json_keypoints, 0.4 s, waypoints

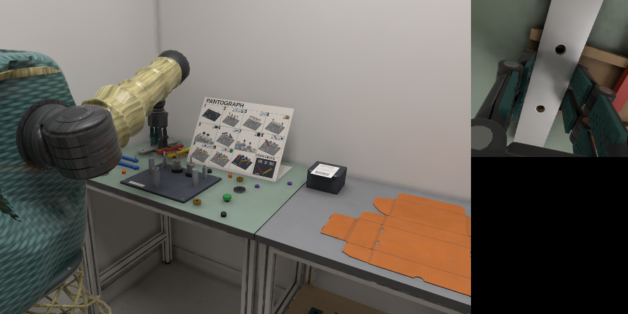R 899 200 31, 0 -1 -100, -21 -98 0, 39. Base. Camera -446 -786 563, 86 37 -34, 41 -91 3
{"arm": {"points": [898.9, 200.4, 151.0, 905.1, 228.9, 30.9, 892.9, 170.7, 31.2]}, "base": [0.0, 0.0, 0.000]}

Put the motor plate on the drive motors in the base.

{"arm": {"points": [866.7, 158.7, 204.9, 865.4, 183.4, 84.9, 869.1, 133.9, 85.0]}}
